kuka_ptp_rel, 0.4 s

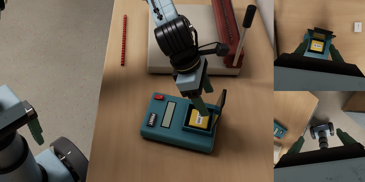R joints 107 17 -87 92 -73 98 -103, 417 -28 305, 0 0 -100, 0 -100 0, 110. L joints 53 69 -55 108 53 -82 67, 487 436 135, 41 24 -88, 52 -85 1, 71. Torso joints 324. Camera 755 -42 763, -49 44 -75, 68 74 -1

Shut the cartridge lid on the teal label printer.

L: PTP_REL {A1 0.11, A2 0.14, A3 0.19, A4 0.19, A5 0.23, A6 -0.26, A7 -0.08}
L: GRIP(68.1)
